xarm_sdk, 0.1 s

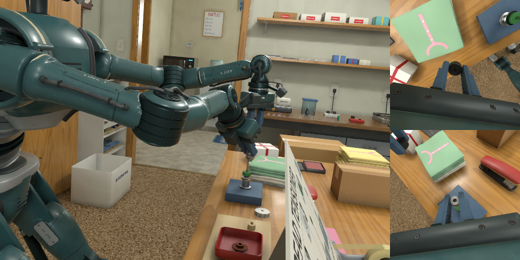R 573 124 138, 48 50 -72, 72 -70 0, 16. L 606 291 169, 0 0 -100, -83 -56 0, 26. Base. Camera 409 -873 380, 1 98 -19, 100 1 9
right.set_servo_cartesian([573.3, 124.3, 137.9, -179.6, -43.9, 45.6])
right.set_gripper_position(123)
left.set_servo_cartesian([606.3, 291.0, 168.7, -179.9, 0.1, -55.7])
left.set_gripper_position(197)
base.move(0.0, 0.0, 0.0)

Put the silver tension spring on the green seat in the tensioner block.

right.set_servo_cartesian([573.3, 124.3, 135.9, -179.6, -44.0, 45.6])
right.set_gripper_position(3)
left.set_servo_cartesian([606.2, 291.0, 168.7, -179.9, 0.1, -55.7])
left.set_gripper_position(93)
base.move(0.0, -0.1, 0.0)
